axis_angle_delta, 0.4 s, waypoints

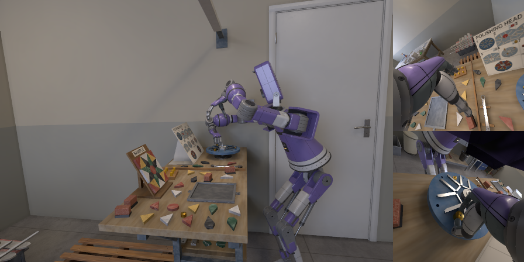R 396 -441 72, 0 0 -100, -29 96 0, 10, tips 17 28 106, 18 63 107, 7 43 71, -10 40 63. L 479 -79 343, 0 0 -100, -100 0 0, 96, tips 15 12 123, 21 -106 124, 4 -106 125, -13 -107 122. Base. Camera 821 1398 480, -13 -98 -15, -99 14 -5

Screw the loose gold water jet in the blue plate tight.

right position: 0.0 -0.2 0.0; rotation: 0.00 0.00 -1.00 49.8; gripper: 0.0; thumb: 0.1 1.1 -0.4; index: 0.2 -1.2 -0.5; middle: 0.0 0.0 -0.4; ring: 0.0 0.0 -0.4
left position: 0.0 0.1 0.0; rotation: 0.91 0.23 0.34 0.1
base: 0.0 0.0 0.0
